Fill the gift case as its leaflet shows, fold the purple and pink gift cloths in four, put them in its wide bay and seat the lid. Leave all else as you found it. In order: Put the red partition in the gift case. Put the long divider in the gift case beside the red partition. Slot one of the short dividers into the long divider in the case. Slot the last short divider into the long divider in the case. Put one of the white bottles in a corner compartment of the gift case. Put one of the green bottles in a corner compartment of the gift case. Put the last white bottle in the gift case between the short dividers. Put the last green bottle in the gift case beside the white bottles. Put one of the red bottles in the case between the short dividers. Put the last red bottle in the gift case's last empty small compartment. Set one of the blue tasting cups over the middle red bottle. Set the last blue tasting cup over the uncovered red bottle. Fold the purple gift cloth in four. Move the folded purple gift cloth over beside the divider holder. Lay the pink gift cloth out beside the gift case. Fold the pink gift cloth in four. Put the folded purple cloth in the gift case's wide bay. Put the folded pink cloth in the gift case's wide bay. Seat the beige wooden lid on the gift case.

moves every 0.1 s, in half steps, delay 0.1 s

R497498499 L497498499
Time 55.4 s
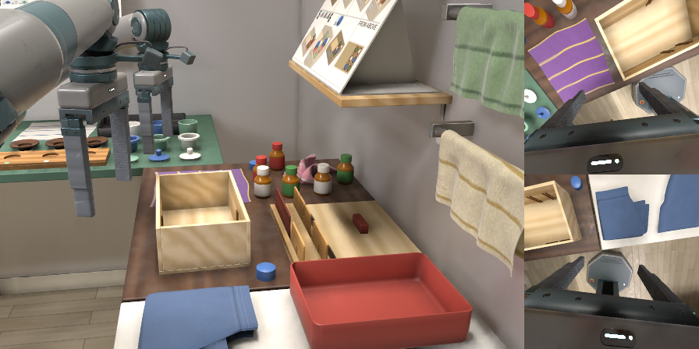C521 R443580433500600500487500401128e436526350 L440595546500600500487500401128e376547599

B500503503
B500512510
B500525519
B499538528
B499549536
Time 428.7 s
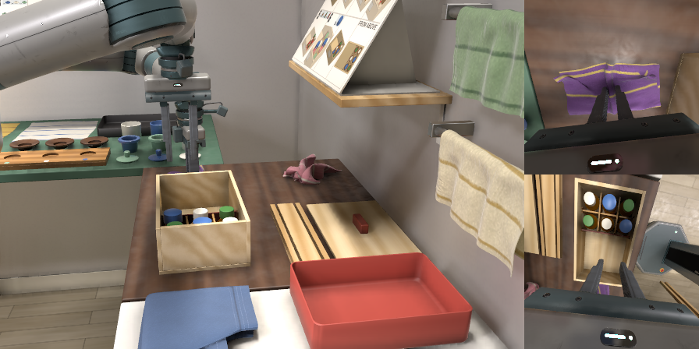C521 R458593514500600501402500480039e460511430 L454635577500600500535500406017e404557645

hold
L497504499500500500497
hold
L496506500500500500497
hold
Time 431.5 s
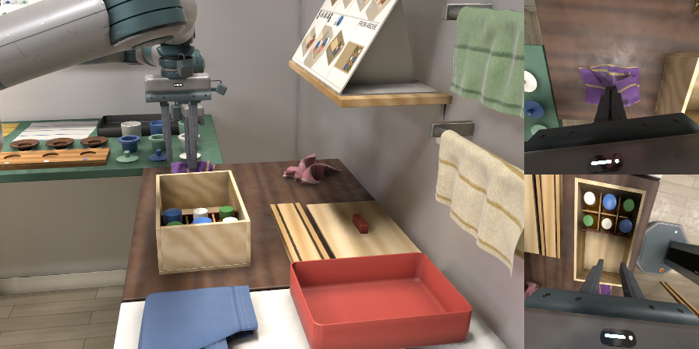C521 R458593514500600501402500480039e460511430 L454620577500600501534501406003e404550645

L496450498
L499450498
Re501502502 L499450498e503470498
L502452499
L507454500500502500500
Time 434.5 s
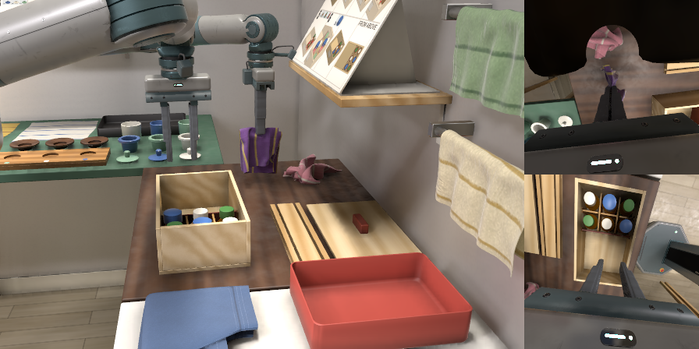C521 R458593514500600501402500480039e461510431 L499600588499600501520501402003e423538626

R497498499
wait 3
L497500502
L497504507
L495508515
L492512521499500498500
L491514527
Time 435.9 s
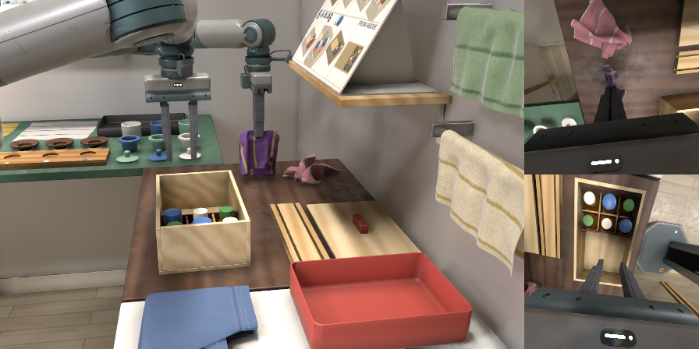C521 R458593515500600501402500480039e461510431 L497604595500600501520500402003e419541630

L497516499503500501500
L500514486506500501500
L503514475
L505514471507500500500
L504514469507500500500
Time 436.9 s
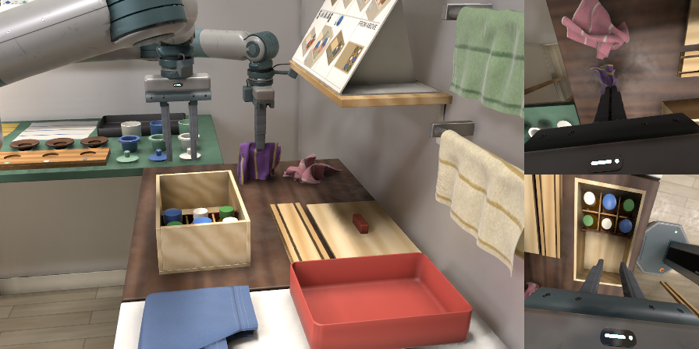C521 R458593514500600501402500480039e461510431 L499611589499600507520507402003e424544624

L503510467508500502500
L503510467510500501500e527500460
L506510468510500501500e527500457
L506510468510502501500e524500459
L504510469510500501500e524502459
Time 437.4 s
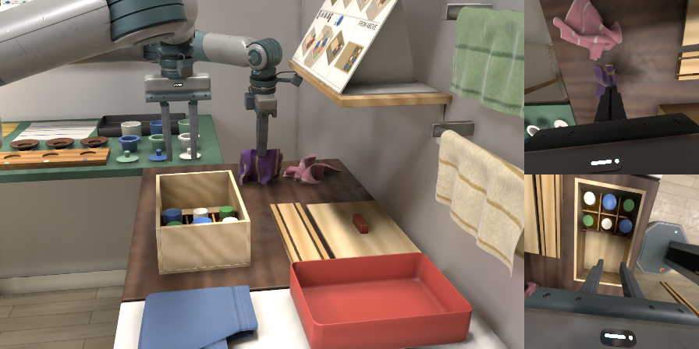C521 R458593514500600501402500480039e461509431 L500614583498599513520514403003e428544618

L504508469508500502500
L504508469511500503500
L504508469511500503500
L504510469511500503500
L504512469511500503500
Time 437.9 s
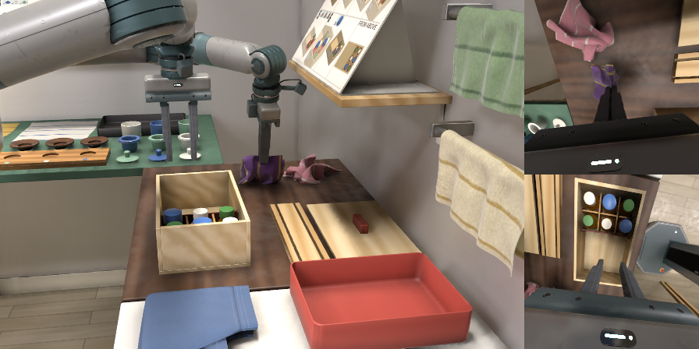C521 R458593514500600501402500480039e460510430 L501616577496598520519521404003e432544610

L504512469511500503500
L502512470511500503500
L504512469512500500500
L504512472512500500500
L504514472513500501500
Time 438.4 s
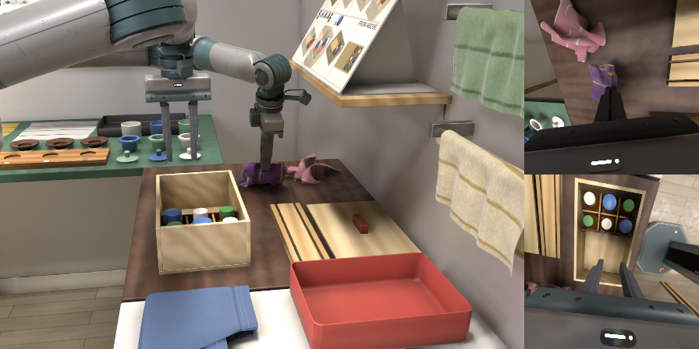C521 R458593514500600501402500480039e460510430 L502619571494596527519528406003e436546601

L504514472511500503500
L504514472511500503500
L504514472511500503500
L504516472511500503500
L502518473510502501500
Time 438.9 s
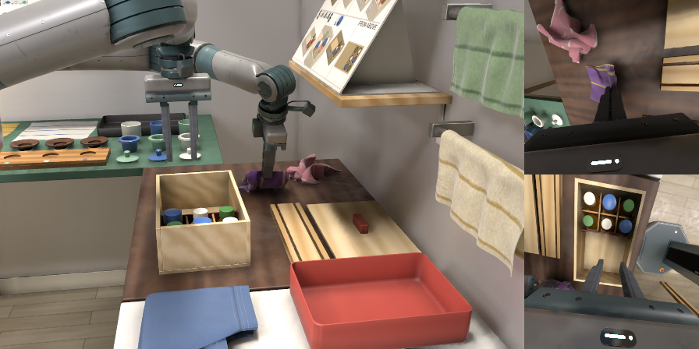C521 R458593514500600501402500480039e460510430 L503622566493593535519536408003e439548591

L503518475510502501500
L504518476510500501500
L505518473511500503500
L503518475511500503500
L502518473511500503500
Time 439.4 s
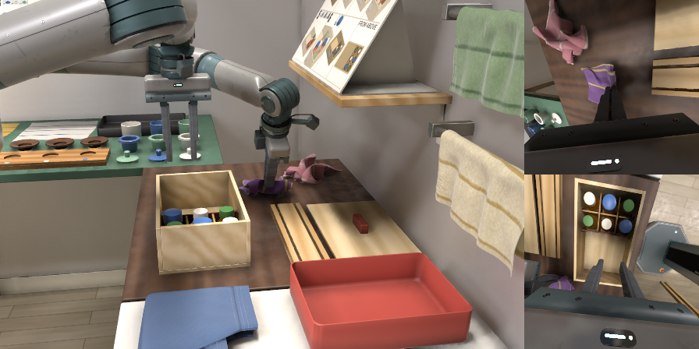C521 R458593514500600501402500480039e460510430 L504626561492591541518542411003e441551581

L503518475510500501500
L503518475510500501500
L503516475509500499500
L502514470e503512437
L504512472
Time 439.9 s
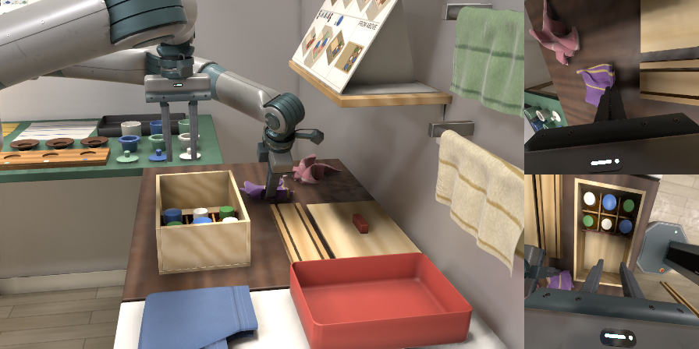C521 R458593514500600501402500480039e460510430 L506630555490587548517549414003e442554570

L502508477
L501508483
hold
L498500497500500500500
L497498499
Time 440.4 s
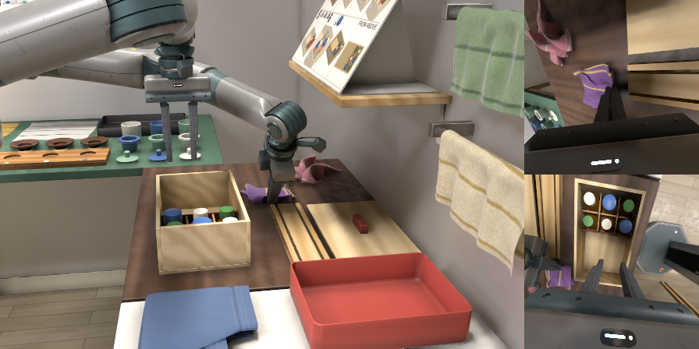C521 R458593514500600501402500480039e461510431 L506632551491587549518550415003e442555563

hold
hold
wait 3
L495500503
hold
hold
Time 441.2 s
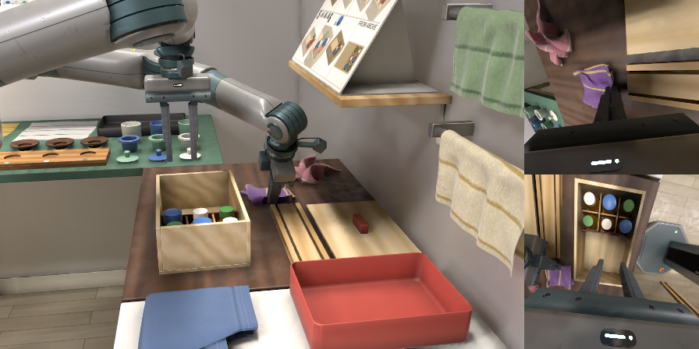C521 R458593514500600501402500480039e461510431 L506632551490587549518550415003e442555562

L495498503
hold
L497498502
hold
L497498502500500500506
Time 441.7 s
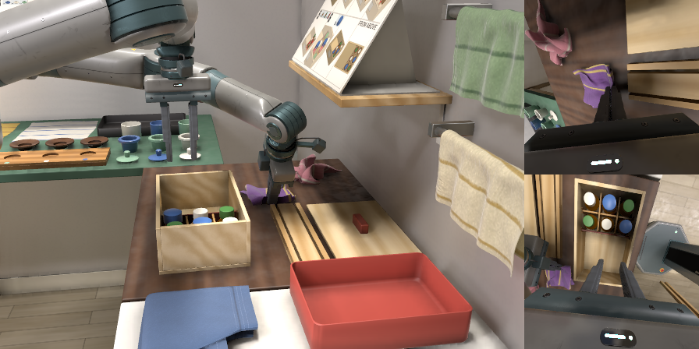C521 R458593514500600501402500480039e461510431 L506632551490587549518550415003e442555563

L496496505
L495494510500500500510
L494490513
L494490513500500500511
L494490513
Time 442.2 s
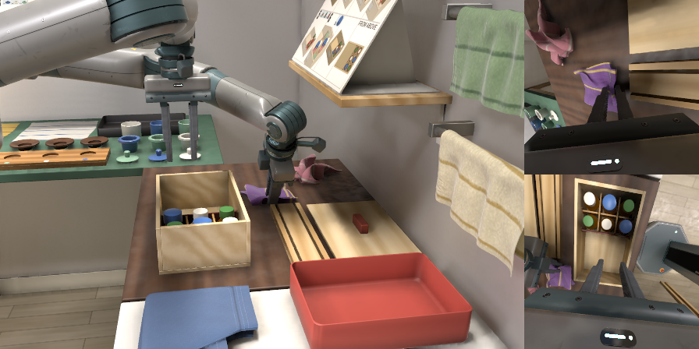C521 R458593514500600501402500480039e461510431 L506632552490587549518550415018e442555564

L494490513500500500507
L496488509
L497486502
L499484491
L499482484
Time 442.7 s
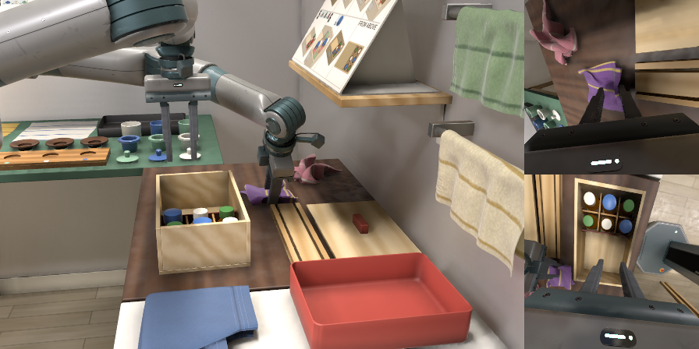C521 R458593514500600501402500480039e461510431 L506630554490587549517550415036e442554567

L501480478
L499478479
L500478481
L497474488497500499500
L493466497492500498500
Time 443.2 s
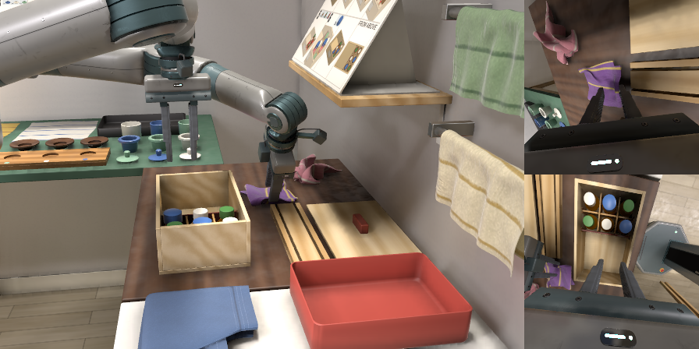C521 R458593514500600501402500480039e461510431 L506627550490587549517550415036e442552563

L488458507486500497503
L485452514483500496500
L482450516483500496500
Re501504502 L482448516483500496500e493466568
L482450516485500498500e492466562
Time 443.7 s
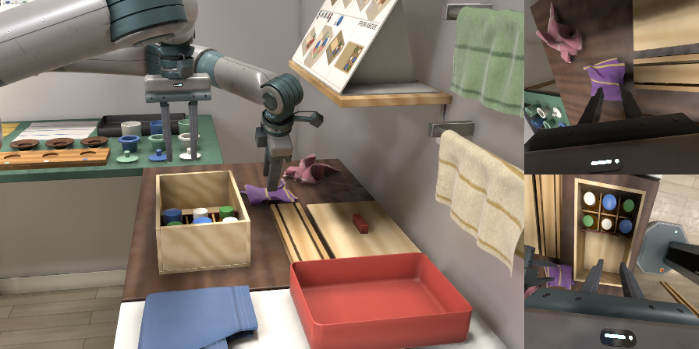C521 R458593514500600501402500480039e461510431 L505619551492590542518543411039e442547573

L484456515485500498500
L488466510
L492480505493500500500
L494490502
hold
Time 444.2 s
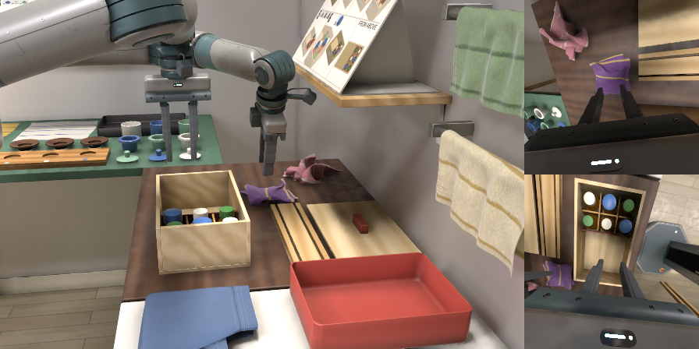C521 R458593514500600501402500480039e461510431 L502612553494594534518535408039e441542584

hold
hold
L497498507499500498500
L497498511
L497498521495502496500
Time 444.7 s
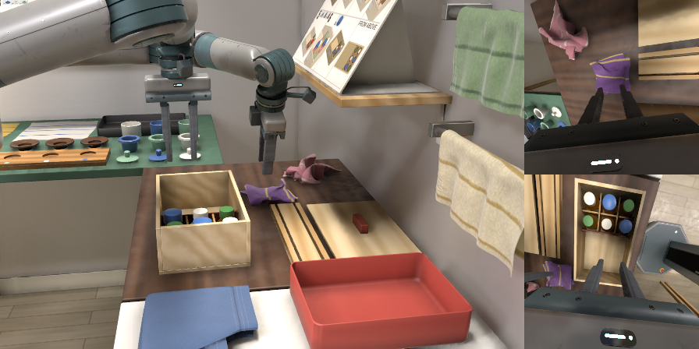C521 R458593514500600501402500480039e461510431 L502611553494594533518534408039e441541585

L494496532494506494500
L493496545491508494500
L491494557490510492500
L490494567488512489500
L490494577485514488500
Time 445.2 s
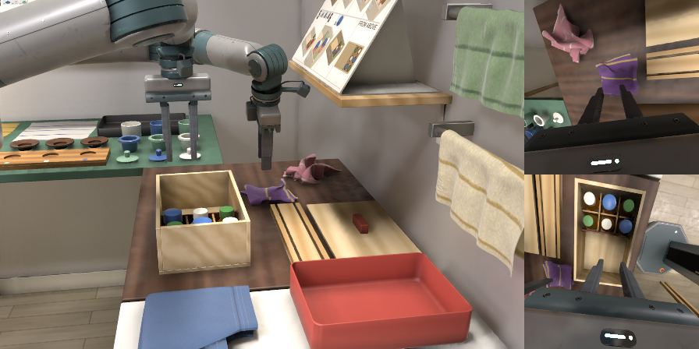C521 R458593514500600501402500480039e461510431 L502611561499596529515529406039e438541595

L488494583485514488500
L489492585485514488500e447502604
L488492583485516488500e446498598
L490492582484516486500
L492494581485516488500
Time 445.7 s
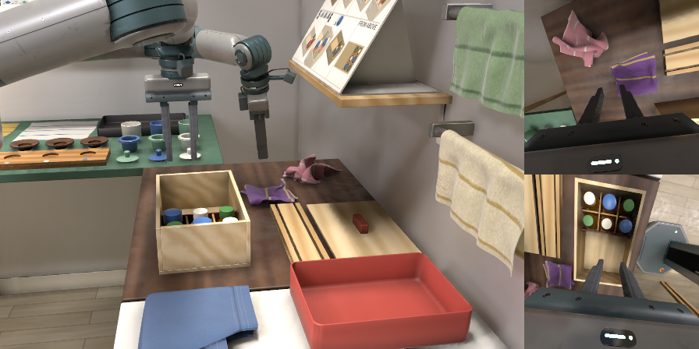C521 R458593514500600501402500480039e461510431 L500610577510598519508518402039e429541616

L496494580487516487500
L501498577487516487500
L505500575487516487500
L511502574490516488500
L515502573490516488500
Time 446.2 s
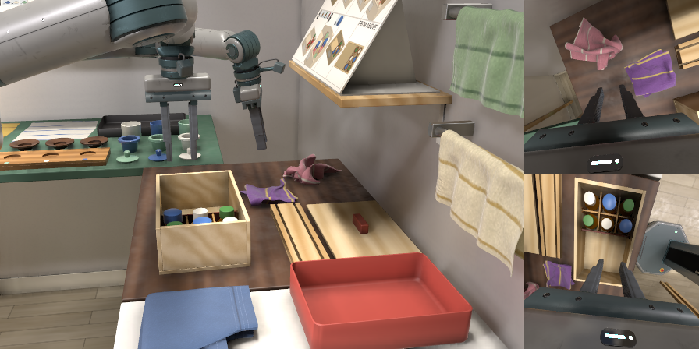C521 R458593515500600501402500480039e461510431 L500610593520598508498509400039e417543633

L519502571490518488500
L519504568490518488500
L521506567491518486500
L523506563493516488500e478510521
L526508557494514490500
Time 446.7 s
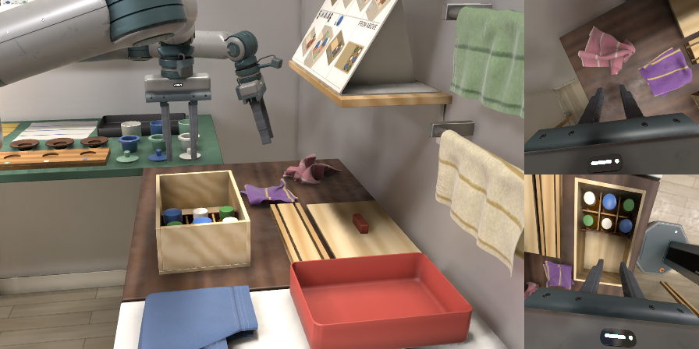C521 R458593515500600501402500480039e461510431 L505611607528596498486502401039e408547642

L532508551495512492500
L537510543496510490500
L541512535497508492500
L543516530497508492500
L545516526498506494500
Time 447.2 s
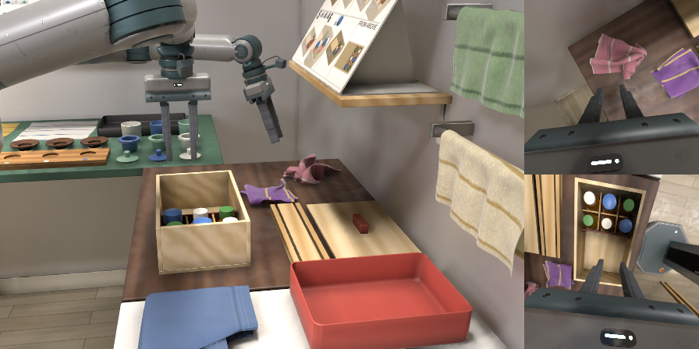C521 R458593515500600501402500480039e460510430 L512614617533594492478500402039e406549643

L545514523500506493500
L542514521
L534512516500504496500
L527508513501504497500
L520504509
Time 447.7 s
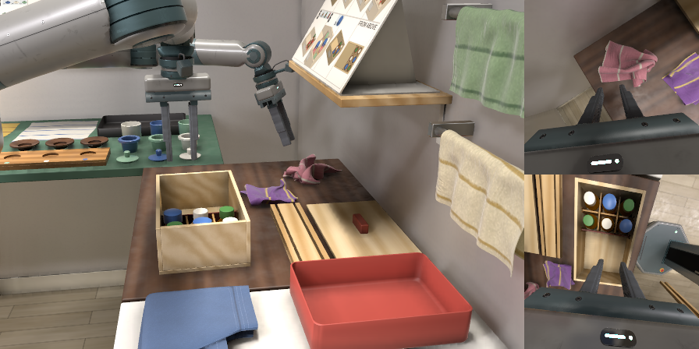C521 R458593515500600501402500480039e460510430 L520617621535593490475499403039e411552639

L513502506
hold
hold
hold
hold
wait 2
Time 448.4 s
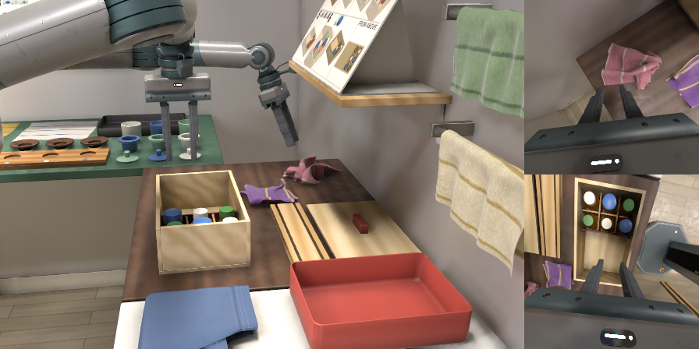C521 R458593515500600501402500480039e460510430 L523618623536593490474500404039e413553637

L500496496
hold
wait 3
L501502497
L506508494499502498500
L512516493
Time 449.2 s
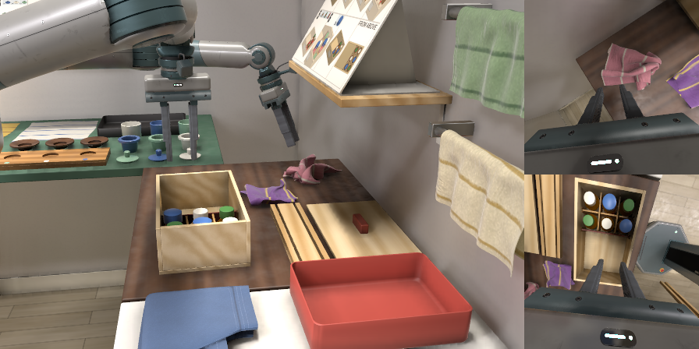C521 R458593515500600501402500480039e460510430 L523618622536593490474500404039e413553636

L516524492500504500500
L519528493502504499500
L522530493502504499497
L521530492
L522528493500504500500
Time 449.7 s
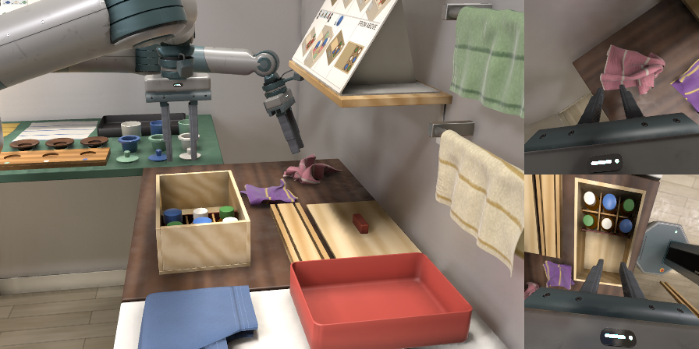C521 R458593515500600501402500480039e460510430 L527623621536593489471500404036e417556632

L518528491
L515526493
L512524493
L511520495
L508516495
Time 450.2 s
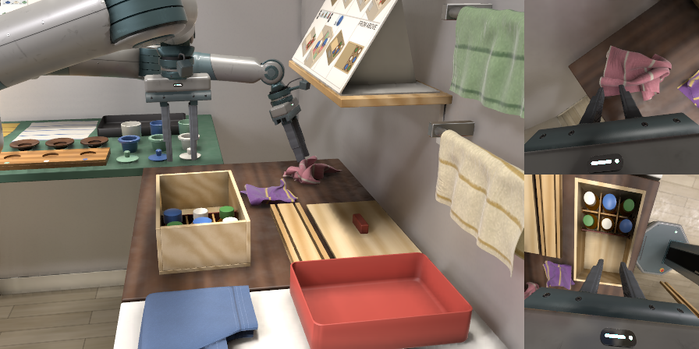C521 R458593515500600501402500480039e460510430 L531629620535593488469499405036e421559626

L507512496
hold
hold
hold
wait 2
L496502498
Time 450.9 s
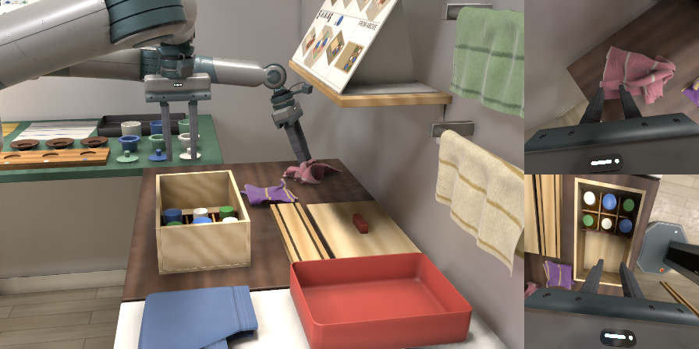C521 R458593515500600501402500480039e460510430 L532632620536593488469500405036e423560623

L496508498
L496514498
L498516497
hold
hold
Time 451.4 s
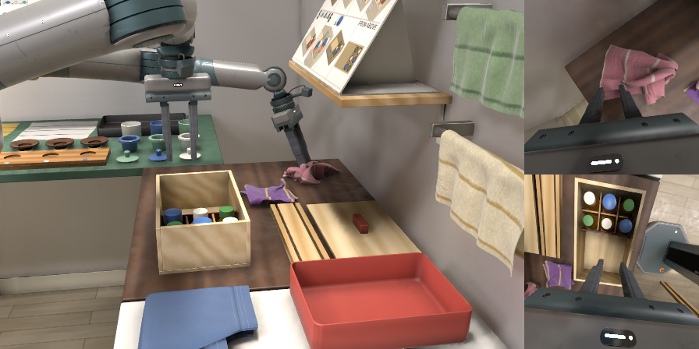C521 R458593515500600501402500480039e460510430 L532634620536593488470500405036e423561623

L496506498
hold
hold
L496504498500500500500
hold
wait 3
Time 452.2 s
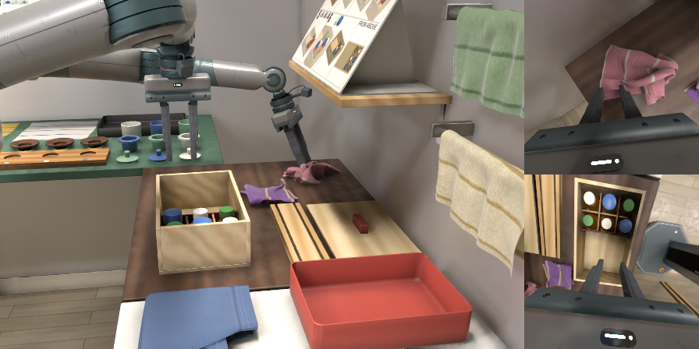C521 R458593514500600501402500480039e460510430 L532634620536593488470500405036e423562623

L496504498500500500496
hold
hold
hold
L496506498500500500497
hold
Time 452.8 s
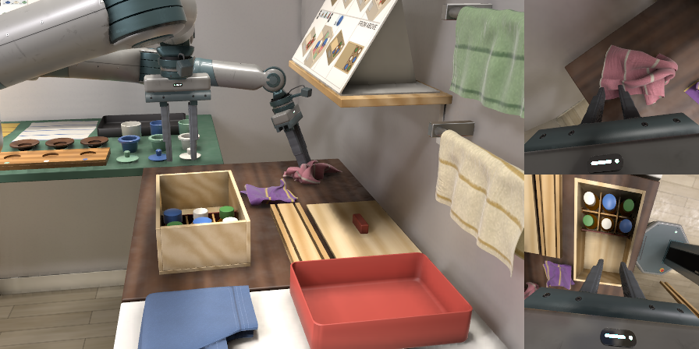C521 R458593514500600501402500480039e460510430 L532634619536592488469500405029e423562623

L497504499
hold
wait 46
L496504498500500500496
hold
hold
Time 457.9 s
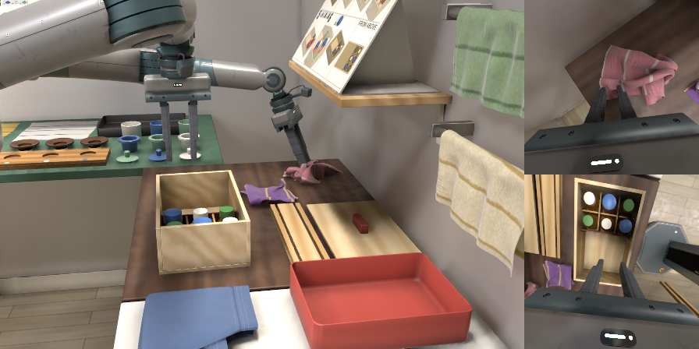C521 R458593514500600501402500480039e460510430 L532634620536592488469500405025e423562623

hold
L497506499500500500496
hold
L497504499
hold
L496504498501500502497
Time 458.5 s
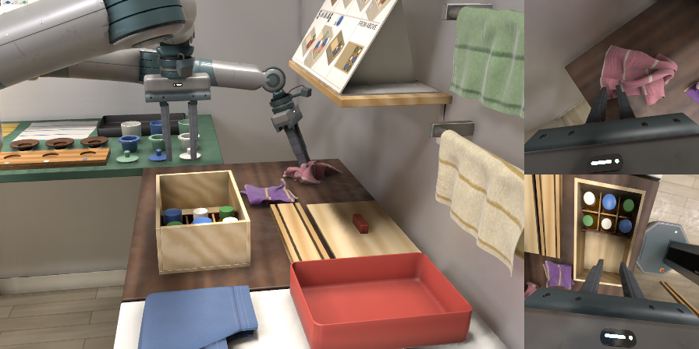C521 R458593514500600501402500480039e460510430 L532634620537592488469500405021e423562623

hold
hold
hold
hold
hold
hold
hold
hold
L496506498
hold
L496504498
hold
hold
hold
hold
hold
hold
hold
hold
hold
hold
L496506498
hold
L496504498
hold
hold
hold
hold
hold
hold
hold
hold
hold
hold
L496506498
hold
L496504498
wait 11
L496506498
L496506498500500500496
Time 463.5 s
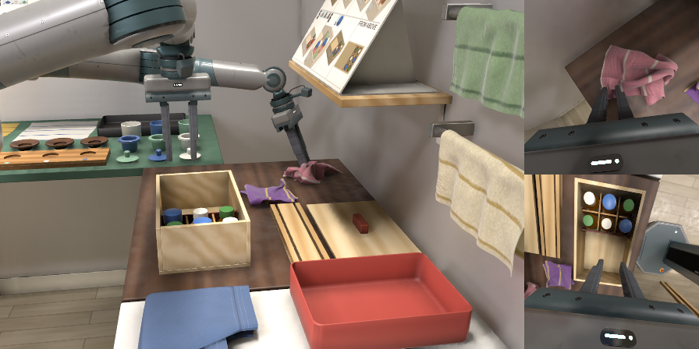C521 R458593514500600501402500480039e460510430 L532634620536593489469500405019e423562623

L496504498
hold
hold
L497504499500500500496
hold
hold
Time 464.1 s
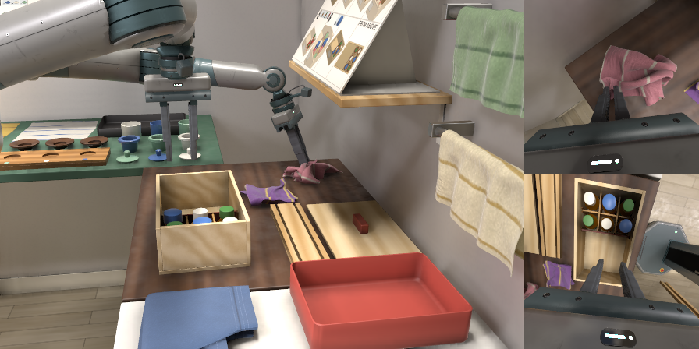C521 R458593514500600501402500480039e460510430 L532634619536592489469500405011e423562623

hold
L497506499500500500497
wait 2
L497504499
L497504499501500502497
hold
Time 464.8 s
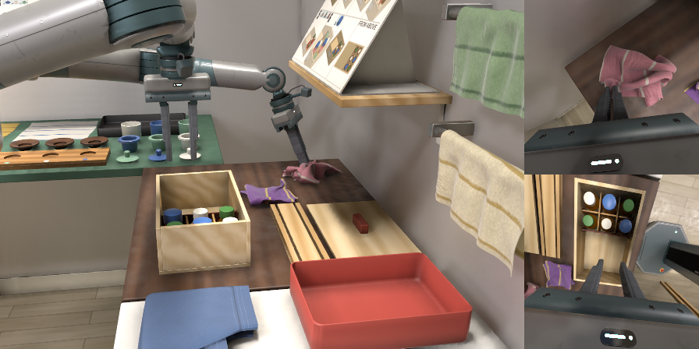C521 R458593514500600501402500480039e460510430 L532634619537592488469500405006e423562623

hold
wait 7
L496498498
L494498499
L490490499
L488482500
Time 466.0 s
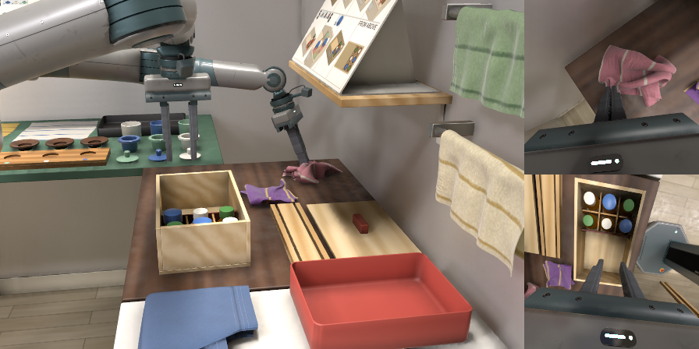C521 R458593514500600501402500480039e460510430 L532634619536593489469500405003e423562623

L486470500
L484458501
L479450501
L477444501501502502500
L474438500501504502500
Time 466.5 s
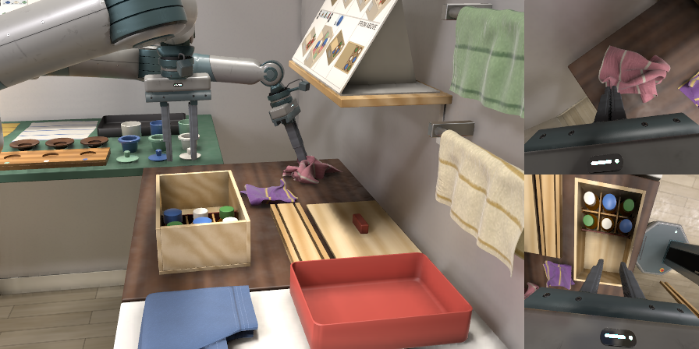C521 R458593515500600501402500480039e460510430 L530628620536593489470500405003e420559627

L474434500500506504500
L471430499500510504500
L468428499500512504500
L468424499502512503500e489462516
L466424498502512503500e495458515
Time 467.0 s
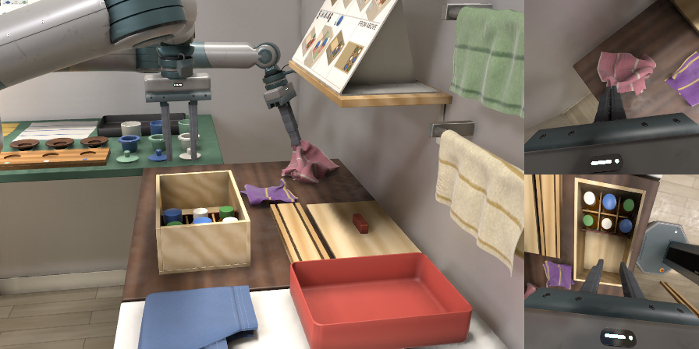C521 R458593515500600501402500480039e460510430 L525616620534593488465500406003e417553632

L467424500502514506500
L465424496502514506500
L463424497502516506500
L462426496503516505500
L460426492503518505500
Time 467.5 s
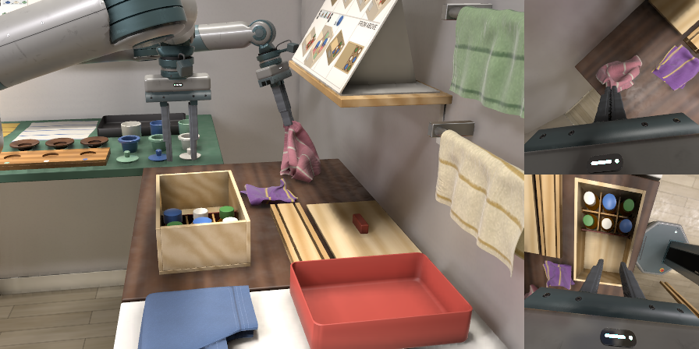C521 R458593515500600501402500480039e460510430 L519602620530595486457500410003e414545636

L457428492504518507500
L455430488504520507500
L451434486505522508500
L449434483505524508500e490462504
L446436482505524508500
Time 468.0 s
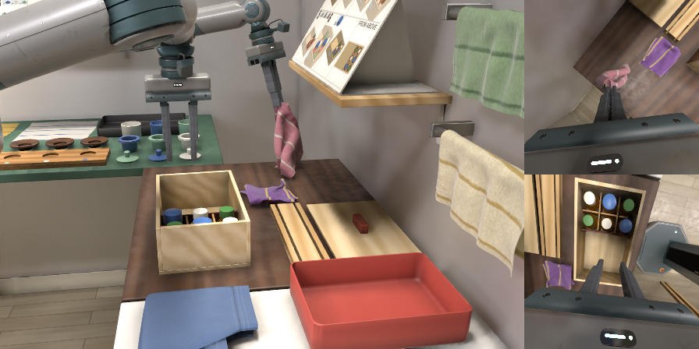C521 R458593515500600501402500480039e460510430 L511588619524596486446501416003e411539639

L446434482505524508500
L446434482505524508500
L448434481507524507500
L448436481507524507500
L448436481507524507500
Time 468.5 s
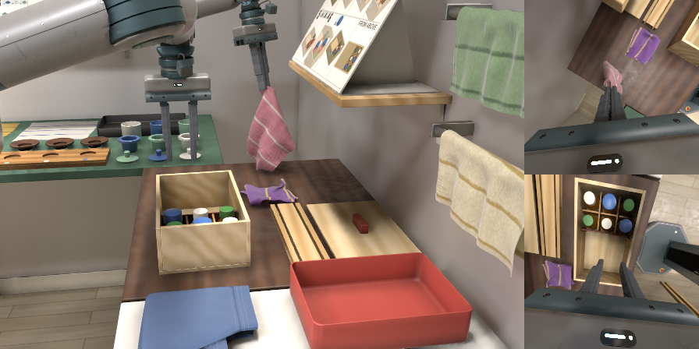C521 R458593515500600501402500480039e460510430 L501575616517598486433501426003e408531641

L448438481506524510500
L447442479506524510500
L445448476507526507500
L445452473509526506500e491470501
L444458471508526505500e488464503
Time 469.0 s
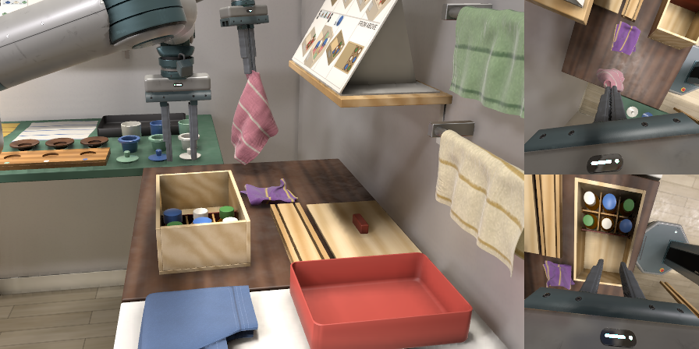C521 R458593515500600501402500480039e460510430 L491564613510599489421501438003e406526641

L443464470508526505500e483456503
L442470468508528505500e483462503
L443472465508528505500e487464501
L443474462506528506500e486462500
L443476462508528505500e487464499
